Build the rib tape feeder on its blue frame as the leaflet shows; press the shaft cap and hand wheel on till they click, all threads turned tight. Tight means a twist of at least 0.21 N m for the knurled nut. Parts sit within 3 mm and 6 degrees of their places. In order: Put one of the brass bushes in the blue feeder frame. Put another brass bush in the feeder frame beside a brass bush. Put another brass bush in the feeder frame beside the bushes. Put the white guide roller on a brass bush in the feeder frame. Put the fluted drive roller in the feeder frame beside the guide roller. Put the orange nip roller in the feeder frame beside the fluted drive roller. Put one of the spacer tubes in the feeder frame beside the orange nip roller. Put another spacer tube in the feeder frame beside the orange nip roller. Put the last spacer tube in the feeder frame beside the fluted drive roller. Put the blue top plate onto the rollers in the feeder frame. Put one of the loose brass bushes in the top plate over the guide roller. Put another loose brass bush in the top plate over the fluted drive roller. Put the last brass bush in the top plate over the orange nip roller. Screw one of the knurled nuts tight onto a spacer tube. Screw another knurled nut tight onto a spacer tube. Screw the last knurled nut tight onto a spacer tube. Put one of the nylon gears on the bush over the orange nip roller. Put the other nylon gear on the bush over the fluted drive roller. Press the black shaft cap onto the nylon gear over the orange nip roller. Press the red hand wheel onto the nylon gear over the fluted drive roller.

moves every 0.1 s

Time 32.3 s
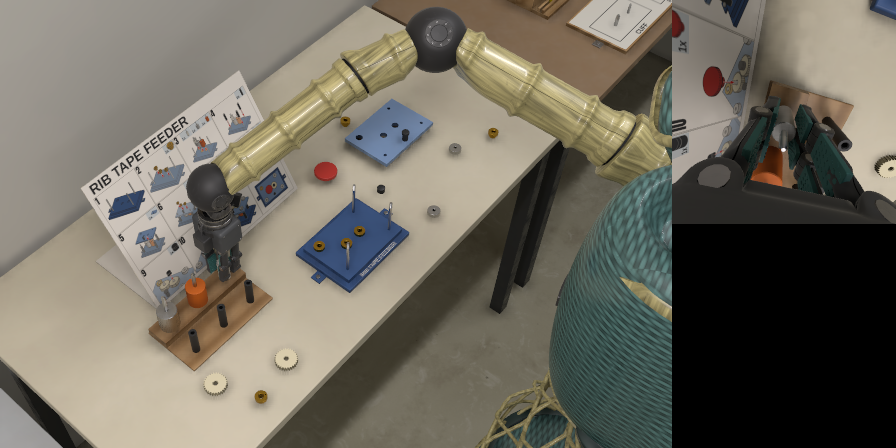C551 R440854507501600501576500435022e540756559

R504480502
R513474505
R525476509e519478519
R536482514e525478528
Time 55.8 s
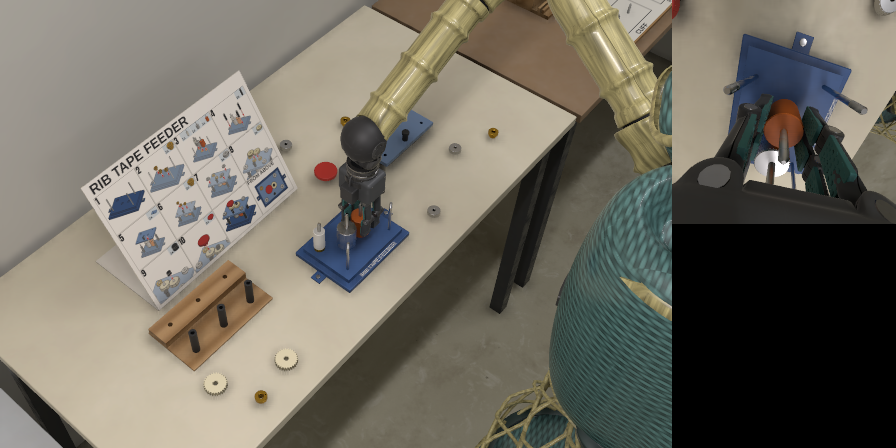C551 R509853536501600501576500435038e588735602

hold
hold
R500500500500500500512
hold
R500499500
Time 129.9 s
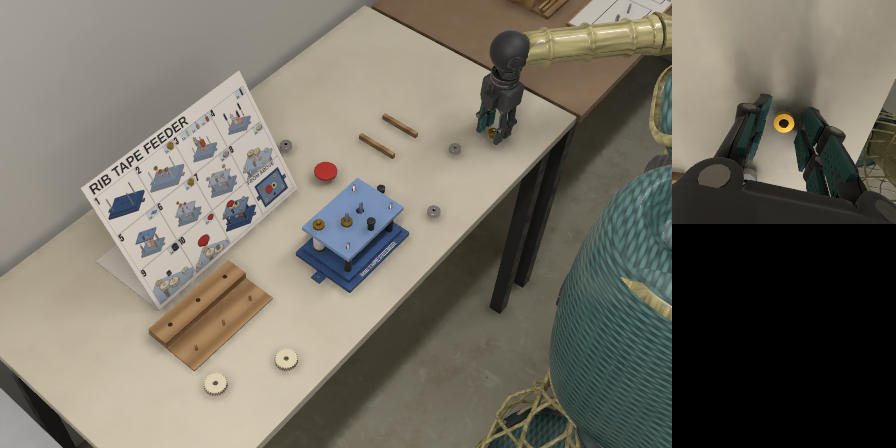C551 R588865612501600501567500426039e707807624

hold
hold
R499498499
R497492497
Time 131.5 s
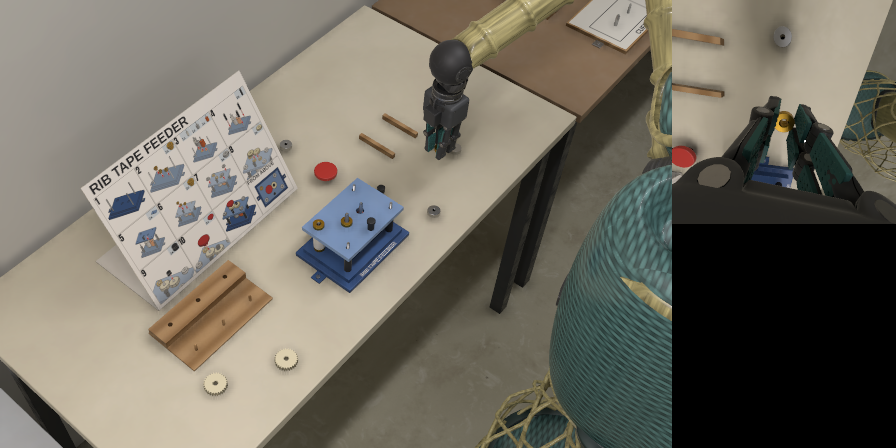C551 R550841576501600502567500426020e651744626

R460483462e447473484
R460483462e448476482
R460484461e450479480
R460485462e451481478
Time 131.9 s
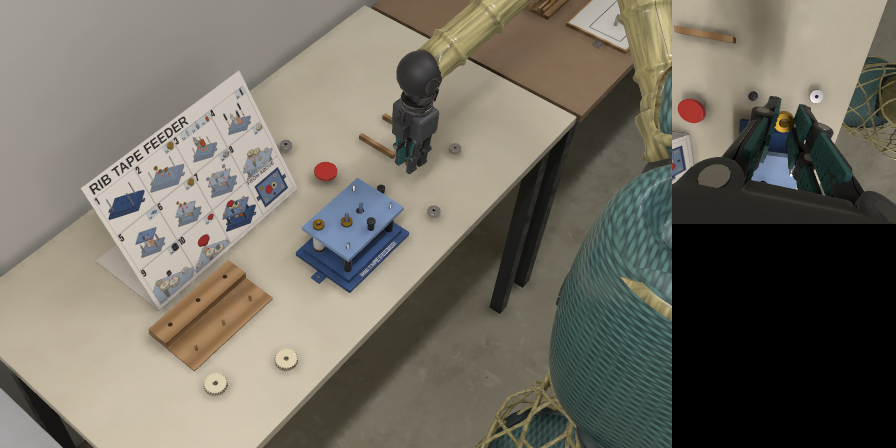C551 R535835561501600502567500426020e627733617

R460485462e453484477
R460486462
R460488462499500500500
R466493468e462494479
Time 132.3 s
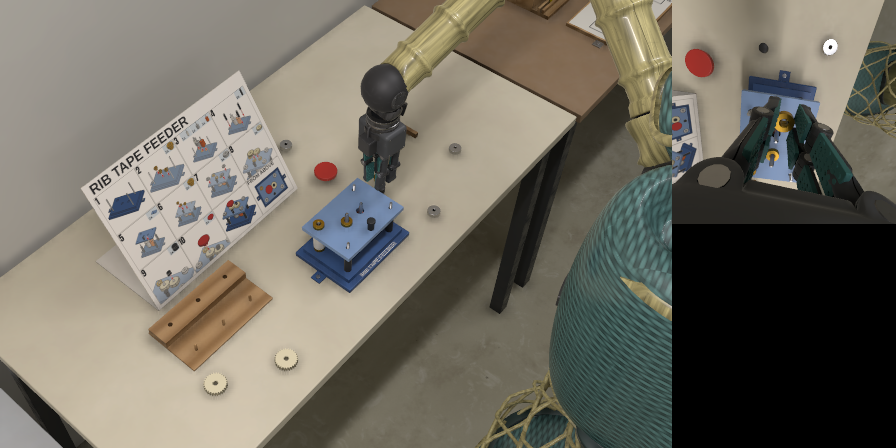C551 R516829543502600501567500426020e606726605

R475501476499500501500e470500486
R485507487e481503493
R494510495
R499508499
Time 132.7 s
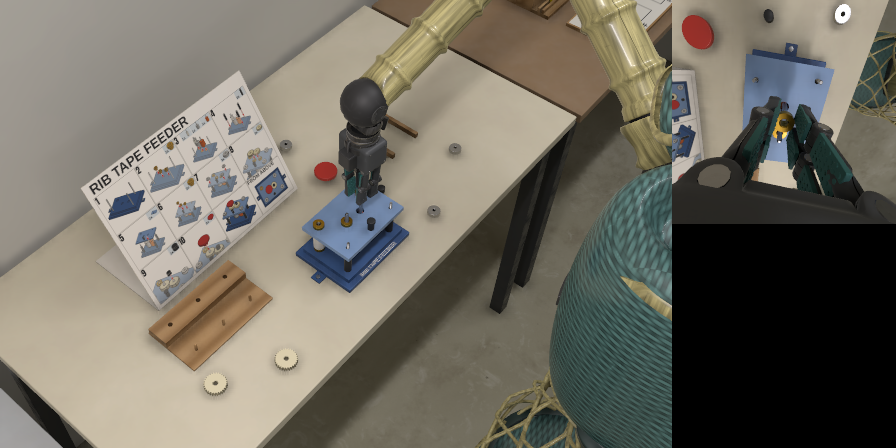C551 R509831536501600501567500426020e597726601

hold
hold
hold
R500500499
R500502499
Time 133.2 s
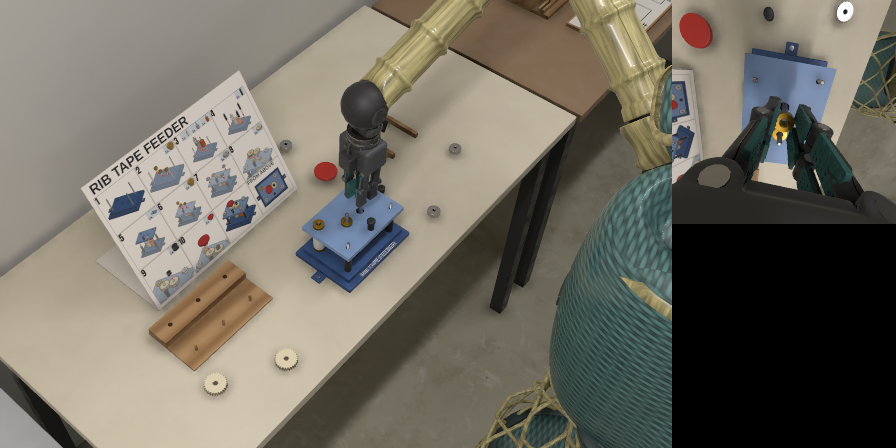C551 R509832536501600501567500426020e597726601

R499504499
R499505499
R500506500
R500506500
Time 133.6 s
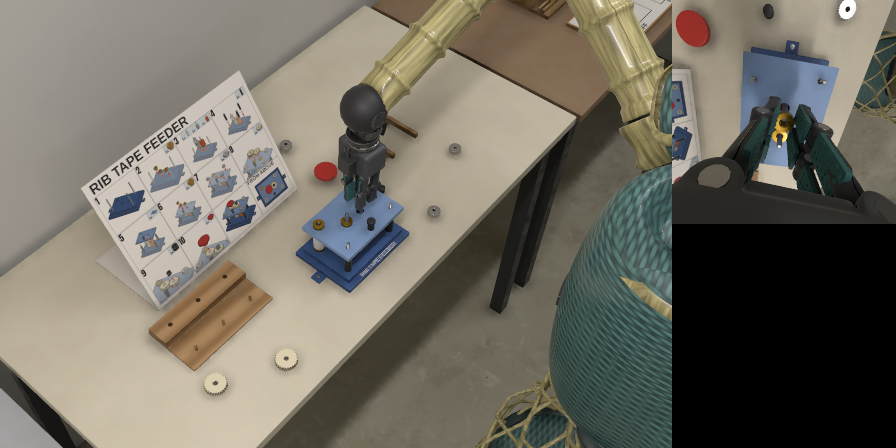C551 R508834536501600501567500426020e595727601

R500506500
R500505499
R500505499
R500505500
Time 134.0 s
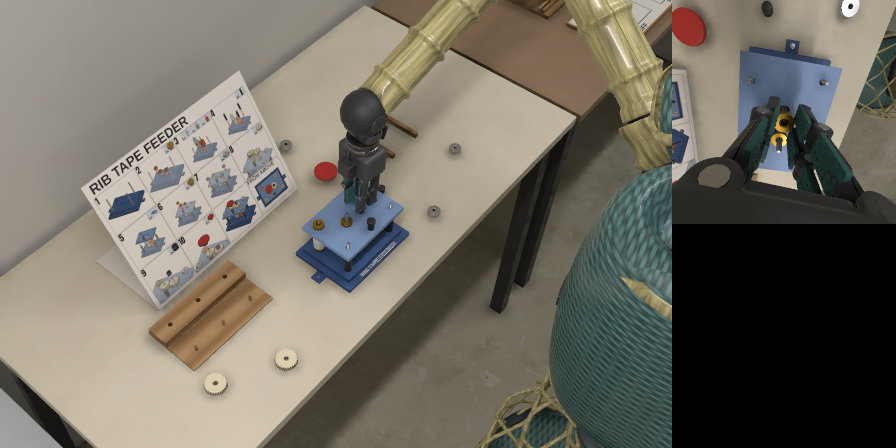C551 R508836536501600501567500426020e594728601

R500506500
R500505500
R500505499
R500505499e497505501
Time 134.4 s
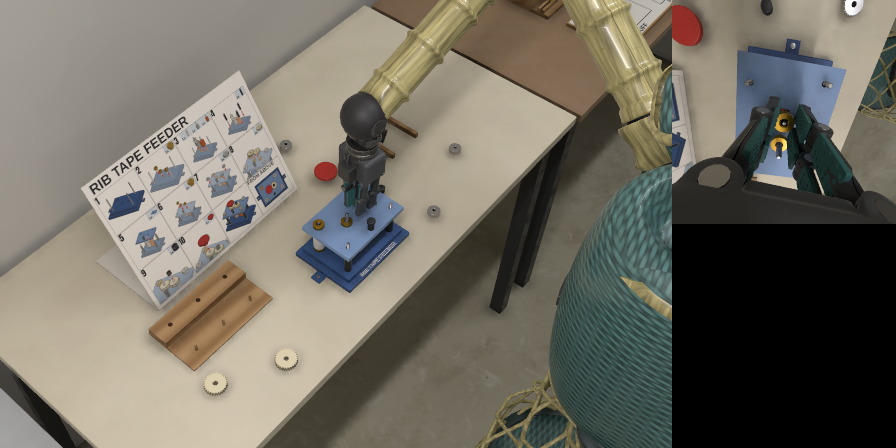C551 R509839536501600501567500426020e593728601

R500505500
R500505500
R500505499
R500506499
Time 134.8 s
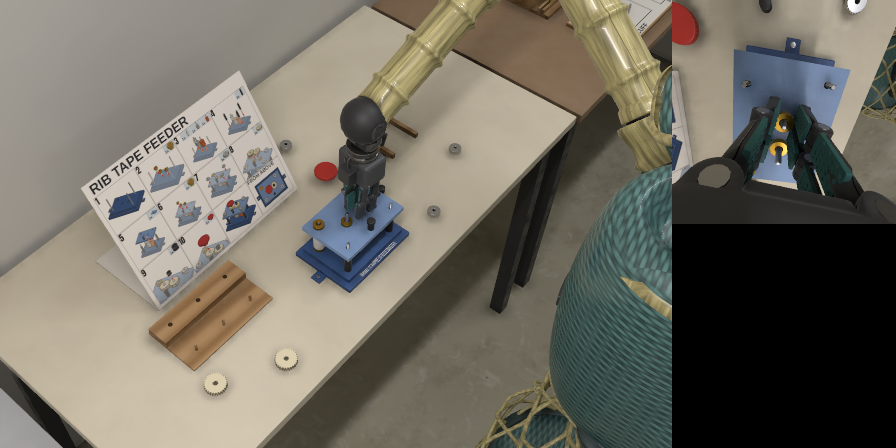C551 R508841536501600501567500426020e593730601

R500506500
R500504500
hold
hold
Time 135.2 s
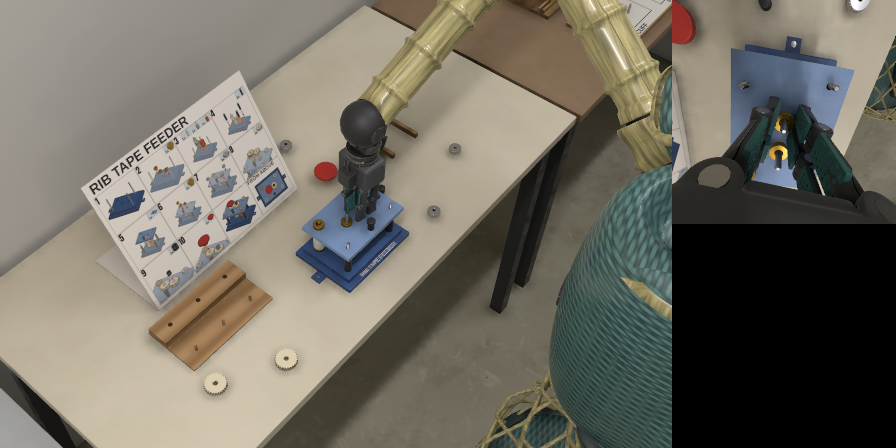C551 R508843536501600501567500426020e592730601

R500500499500500500512
R500499500
R500498500
R500497500
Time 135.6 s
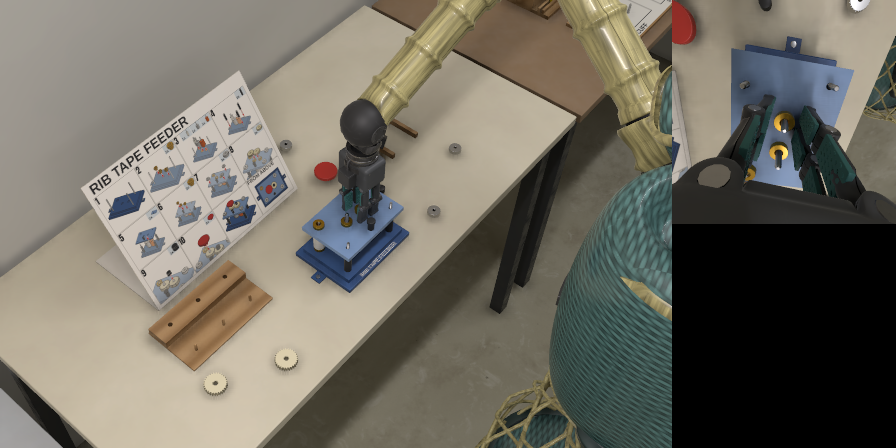C551 R508843536501600501567500426032e592730601

R500491499
R500485500
R501479500500496500500e509496502
R503477501500491500500e512497505
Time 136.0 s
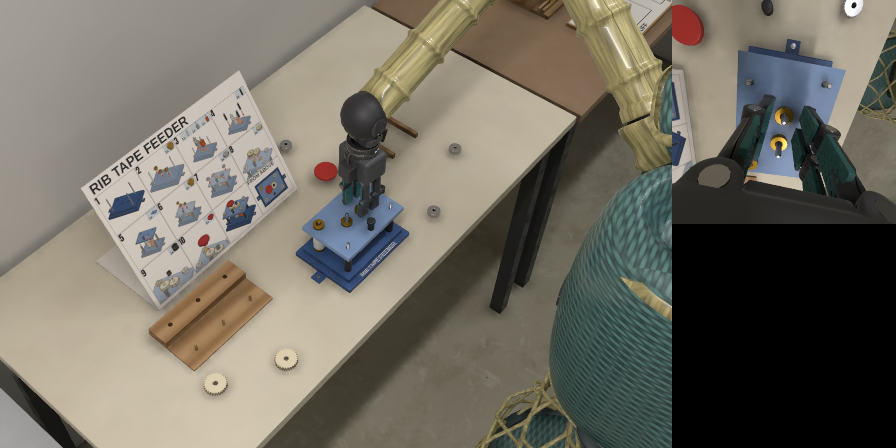C551 R509837536501600501569500427032e595728601

R509483504500487500500e515500508
R516492507500484500500e517504512
R522499509500482500500e520507515
R525502510500482500500e522508516
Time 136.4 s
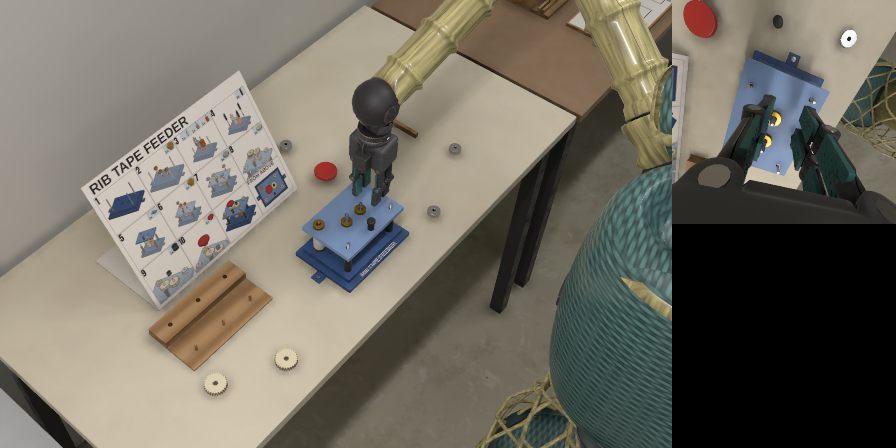C551 R514832538501600501582500442032e603729607

R527504510500482499500e523510516
R527505511501482499500e524511517
R527508511501482500500
R527510511500482500500
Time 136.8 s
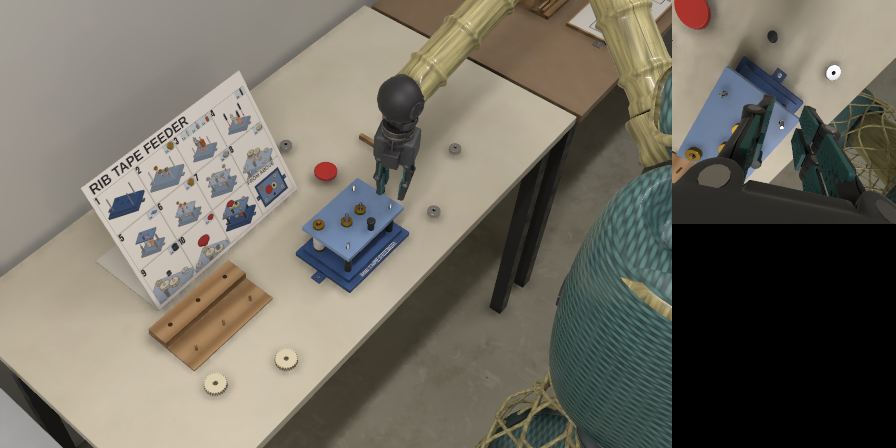C551 R527835544500600501595500470032e613734614

R527511511500482499500
R526512511500482499500
R526514510500482500500e524517515
R525516510500482500500e523519515
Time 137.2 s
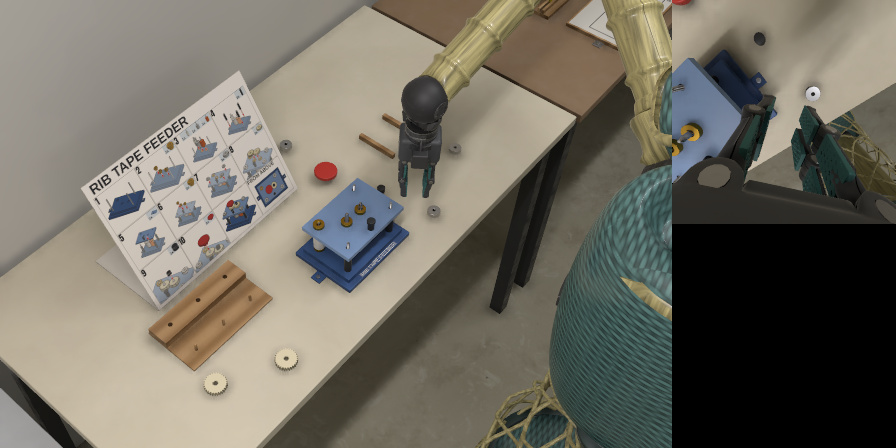C551 R538840548500600501600500497032e624740621

R523518509500482500500e519518512
R520520508500482500500e515517510
R516522506501482499500e509516509
R513522505501482499500
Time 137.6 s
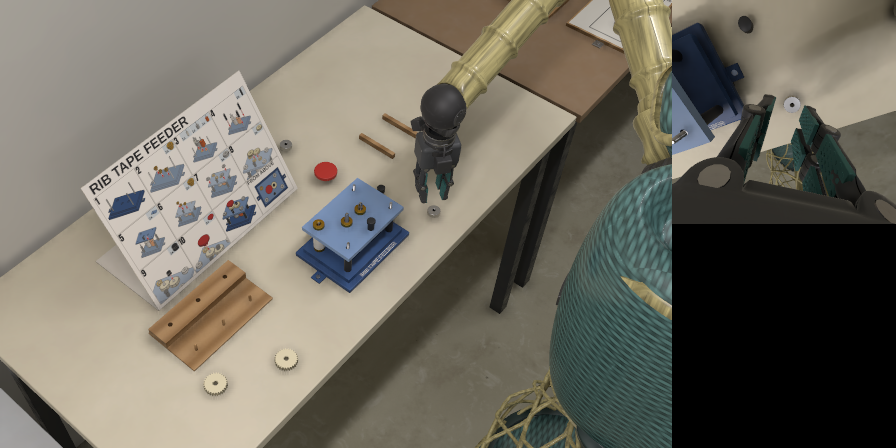C551 R547849552501600501597499525032e631748626

R507521503500483500500
R503518501500485500500
R501514499500491500500
R500511499
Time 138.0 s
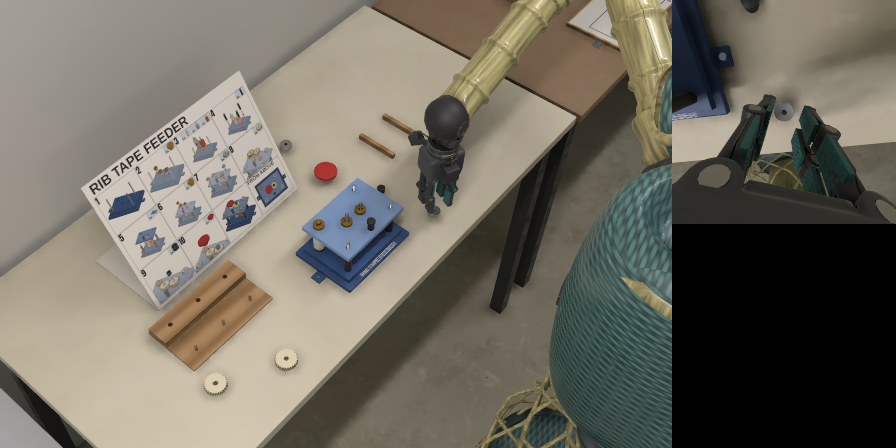C551 R549857553501600501589499545032e630752627

R501506500
hold
hold
R499499499
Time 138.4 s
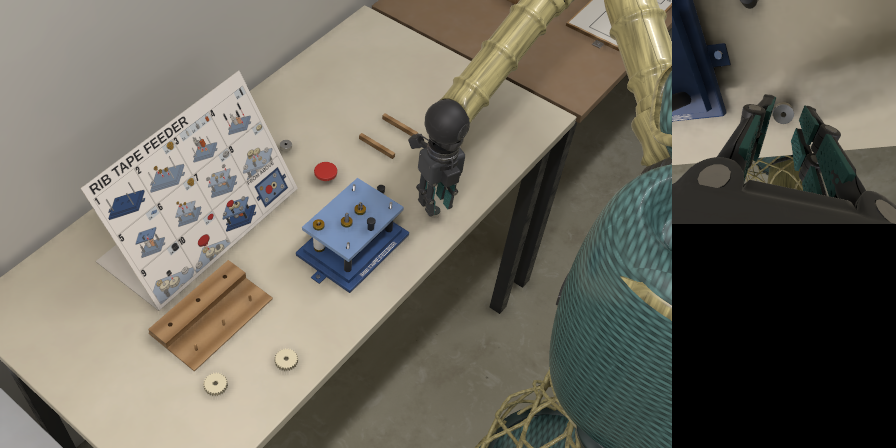C551 R549859553501600501589499545032e630753627

hold
hold
R500501500500500500512
R500503499
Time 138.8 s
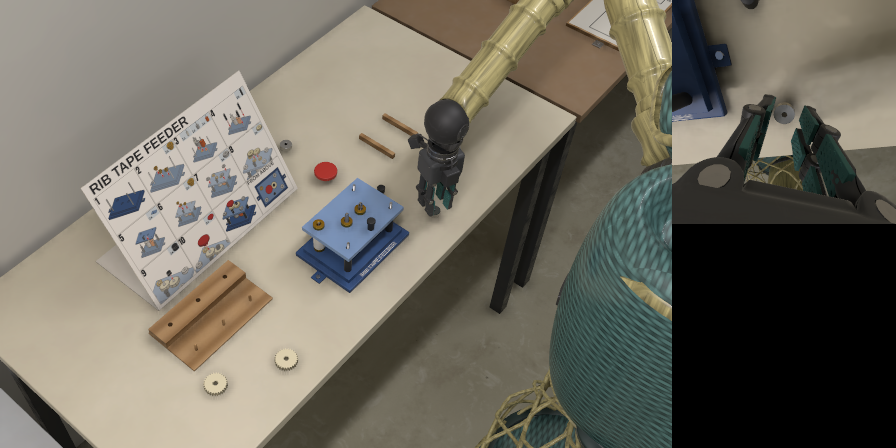C551 R549859553501600501589499545032e630753627

R500507499
R500510499e496507502
R500513500
R500513500
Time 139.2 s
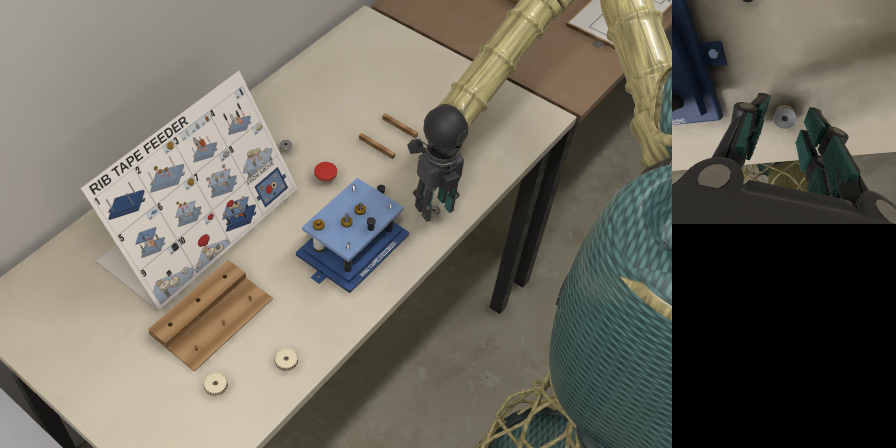C551 R549863553501600501589499545044e628755628

R500509500
R500505499
R500503499
R500501500
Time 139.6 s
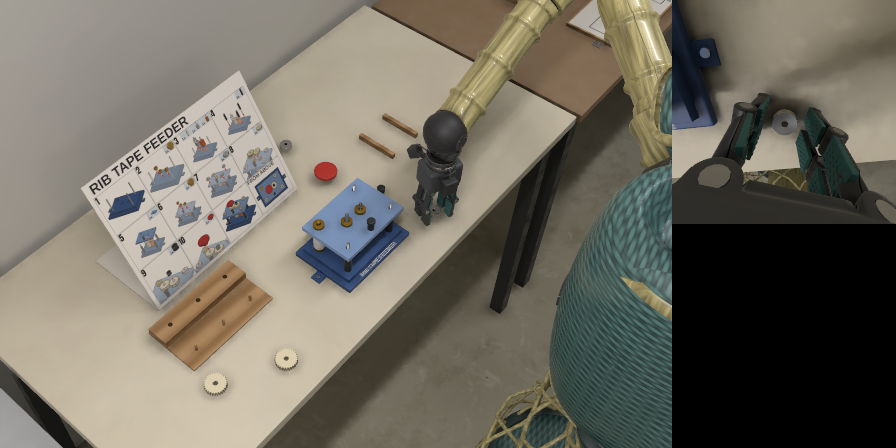C551 R549866553501600501589499545044e626756628

hold
hold
R500499499500500500470
hold
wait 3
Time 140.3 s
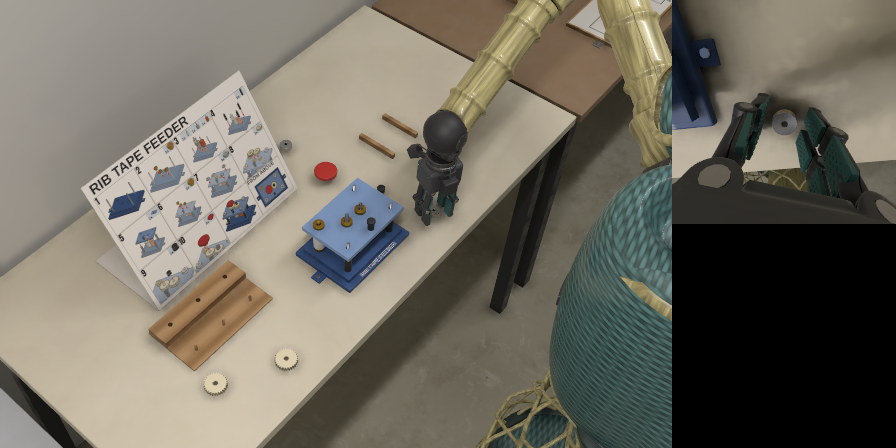C551 R549866553501600501589499545044e626756628

hold
hold
hold
R500499500
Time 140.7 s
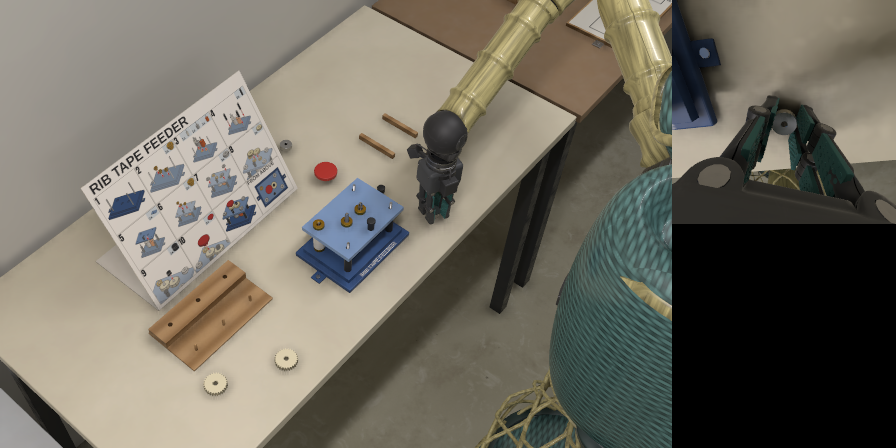C551 R549866553501600501589499545025e626756628

R500492500
R498483499
R493473499500499500500e505490497
R486467499e501487495
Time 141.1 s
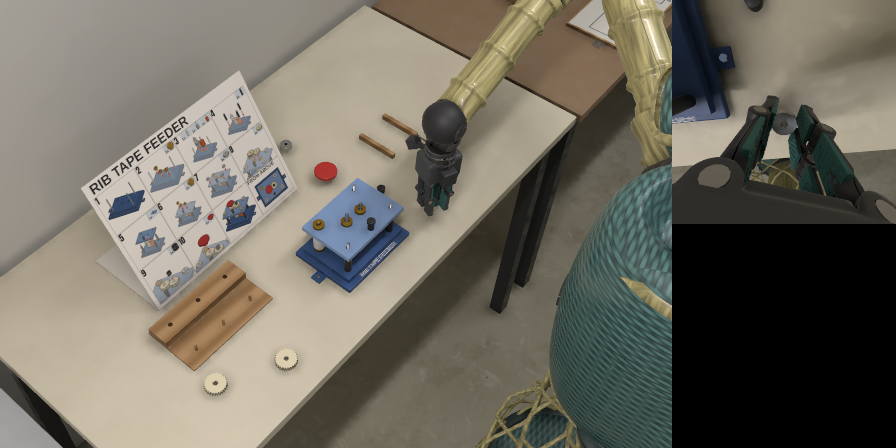C551 R547857553500600501589499546024e628753627

R476465498500499500500e491483491
R468465498e484482489
R462467497500499500500e479483488
R460470497e475485487
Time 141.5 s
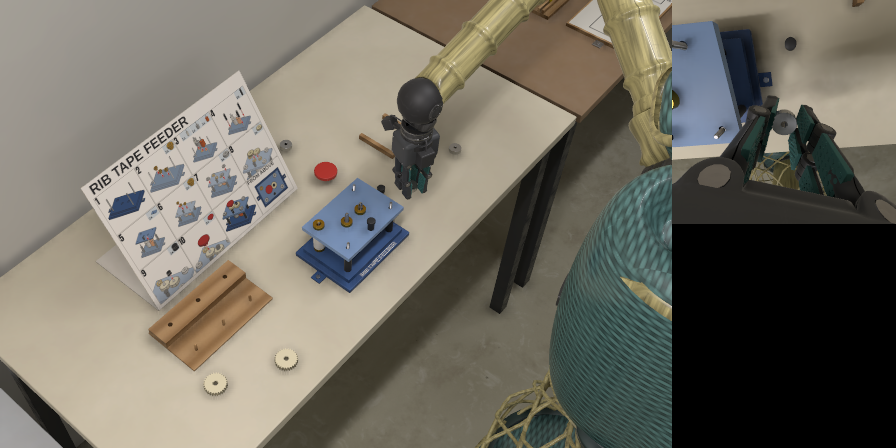C551 R533843552501600501588499547024e623746623

R458473497500499500500e472487486
R457476497e471490486
R456480497e470492485
R457485497500499501500e469494485
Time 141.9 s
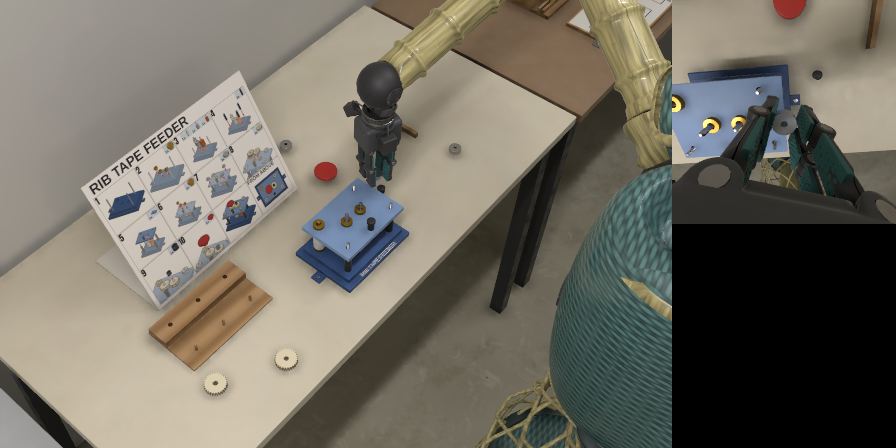C551 R516833551501600500588499547024e610741616

R466496497e474499489
R477506498e481503493
R489510500e490505498
R498509501e497504501
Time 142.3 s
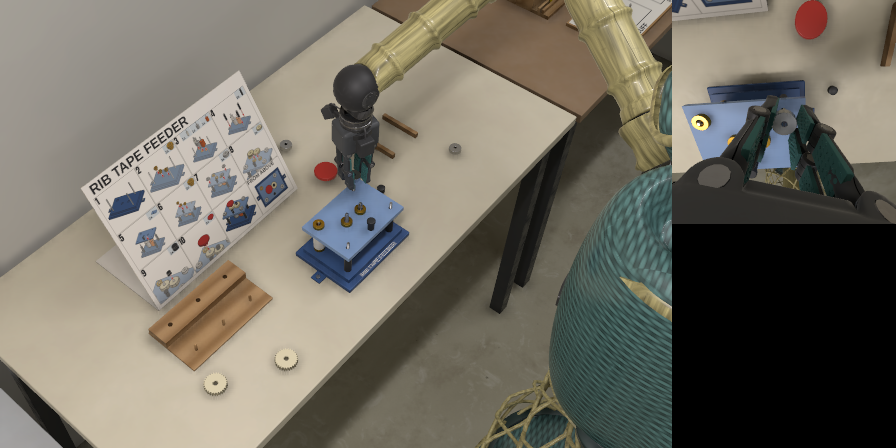C551 R505835550501600500588499548024e601741613

R501505500e499502501
R501502499e499501500
Re499500499
hold
hold
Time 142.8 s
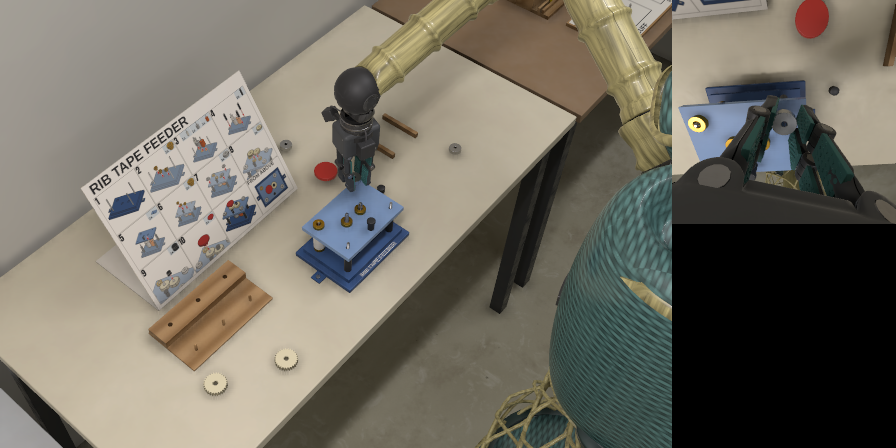C551 R506836550501600501588499548024e600742613

R500502499
R500504499
R500505499
R500505499
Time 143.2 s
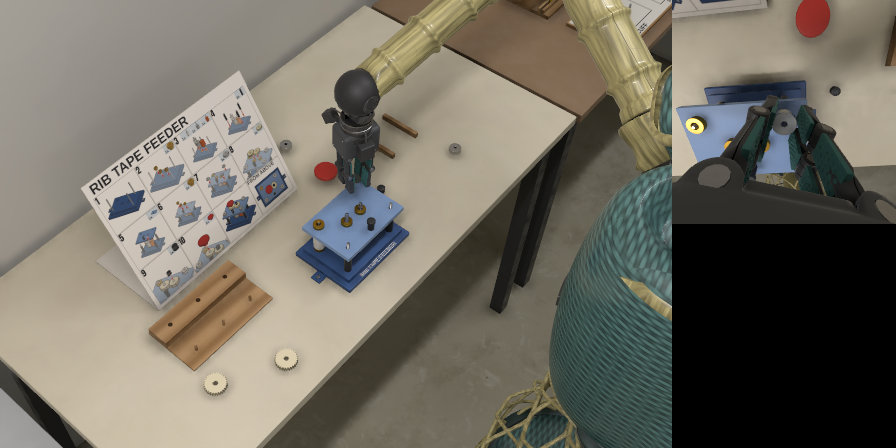C551 R505837550501600500588499548024e600742613

R501505499
R500505500
R500506500
R500506499
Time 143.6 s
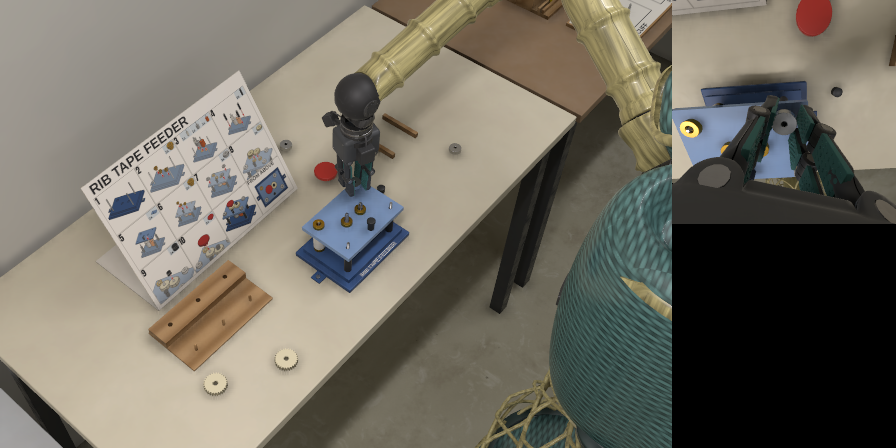C551 R506840550501600500588499548024e599743613

R500506499
hold
hold
R500500500
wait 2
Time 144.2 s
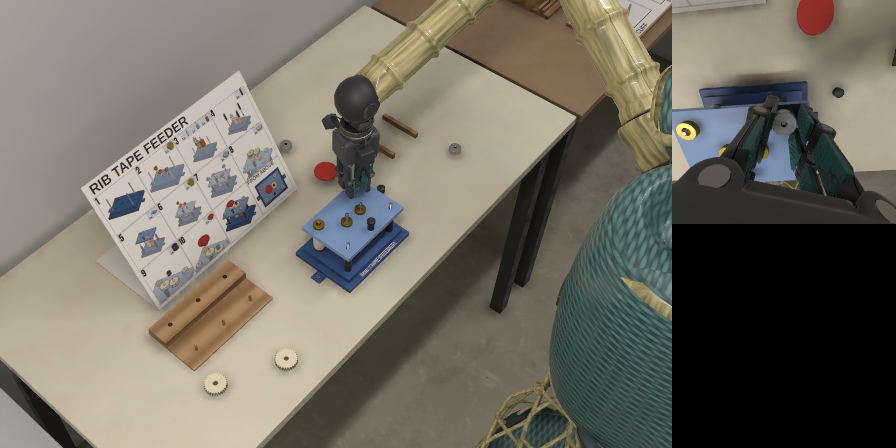C551 R506841550501600501588499548024e599743613

R500500500500521500500e500496498
R500500500500542500500
R500500500500550500500e498485491
R500500500500551500500
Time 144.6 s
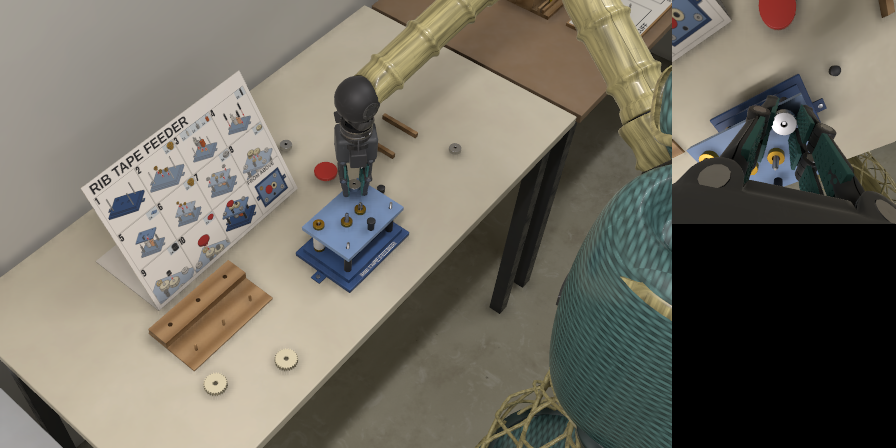C551 R506841550501600501599499510024e598739611

R500500500500551500500e498484489
R501500499501551499500
R501500499500551499500e497482486
R501500499500551500500
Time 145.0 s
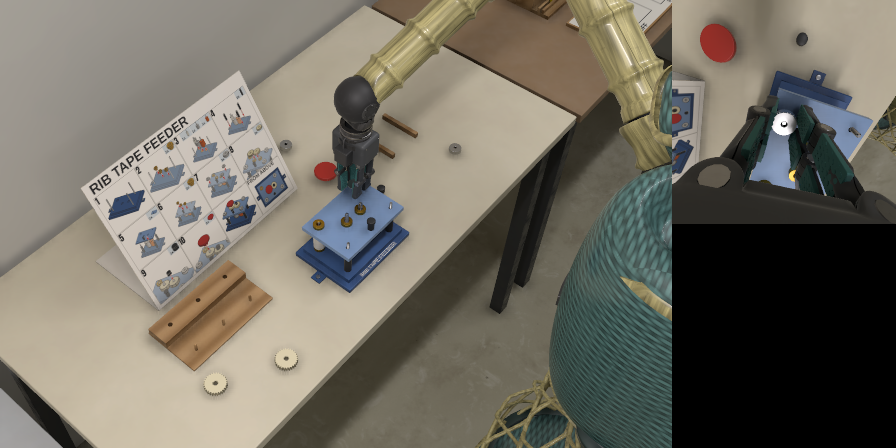C551 R505841550501600501572500430024e598731605

R501500499500551500500e496481484
R501500499500550499500
R501500499500550499500e495479481
R501501499500551499500
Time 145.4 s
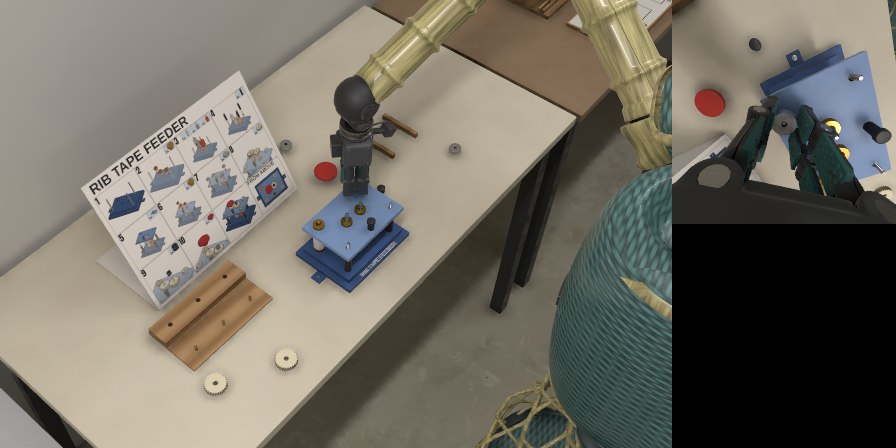C551 R505841550501600501503501400024e596722597

R501501499499551500500e495478477
R501500499500550500500e495479476
R501501499500550500500
R501501498500551500500e493478471
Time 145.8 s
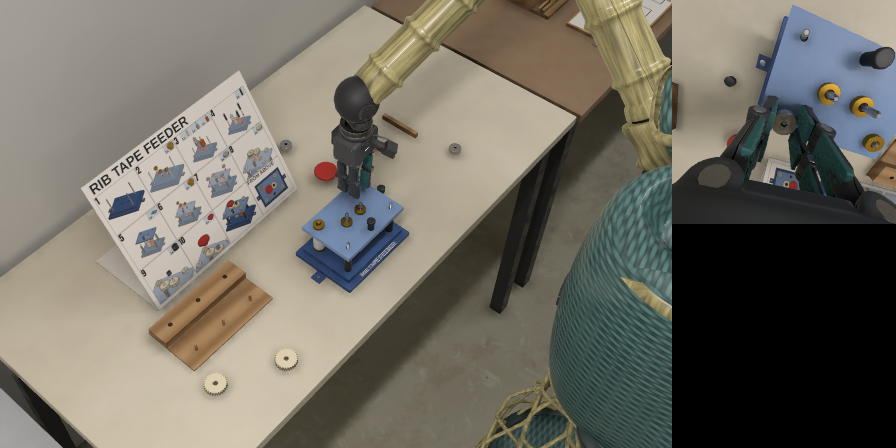C551 R506841550501600501432501426024e594712587

R500501498500551500500
R500501498499551500500
R500501498500550500500e490479463
R500501498500550500500
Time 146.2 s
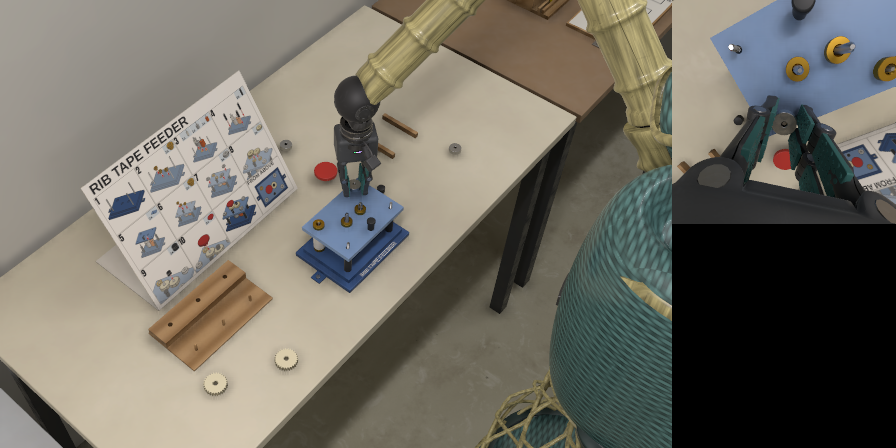C551 R506841550501600500400501494024e591703572

R500501498500551500500e489482460
R500501498500547500500
R500501498500530500500
hold
